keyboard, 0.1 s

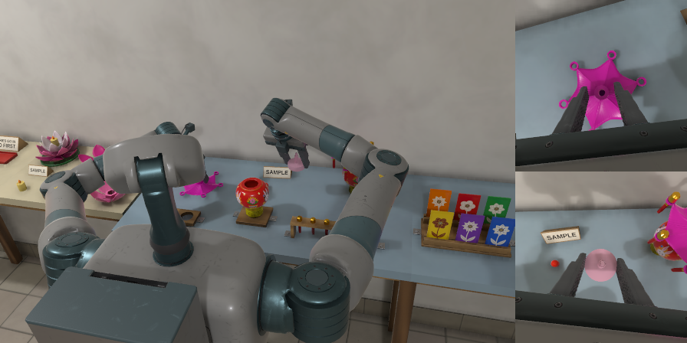R 61 794 1227, 21 89 41, 89 0 -46, 56. L -283 891 1315, 17 90 41, 92 0 -39, 48. Base. Camera 928, -5 56 83, 100 8 0

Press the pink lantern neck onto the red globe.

R> a16 r13 s10 q3 x10
